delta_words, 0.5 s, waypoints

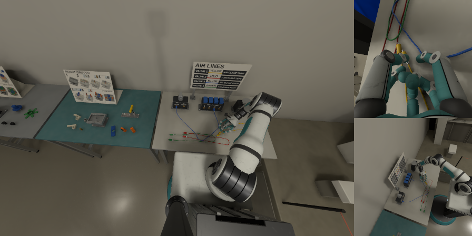R 393 924 437, -60 70 -39, 59 72 38, 29, tips 0 -26 147, 23 -8 146, -10 -14 110, 13 -19 86, -24 -7 147. Base. Camera 940, 0 86 51, 100 0 0

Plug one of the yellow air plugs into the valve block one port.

R down 7 near 7 tipaway 0 open 2t500500500i500500500m497496490r499502507l500500500
